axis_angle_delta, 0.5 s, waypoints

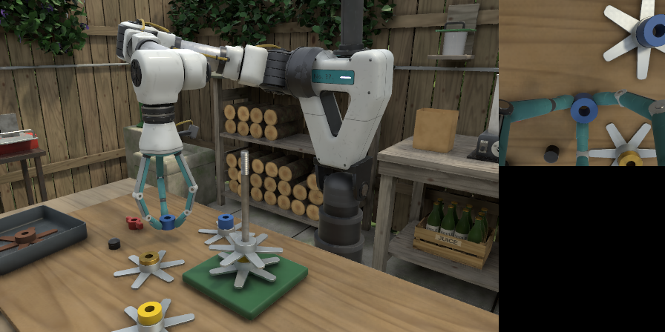R 510 -95 50, 0 0 -100, 43 91 0, 25, tips 0 -17 199, 18 11 199, -15 10 199. Base. Camera 873 512 376, -67 -68 -29, -71 70 -1

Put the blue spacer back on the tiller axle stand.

position: -0.4 9.3 18.8; rotation: -0.63 0.77 0.10 0.2; gripper: 1.0; thumb: 0.0 1.2 -0.4; index: -1.8 -1.1 -0.7; middle: 1.7 -1.0 -0.6
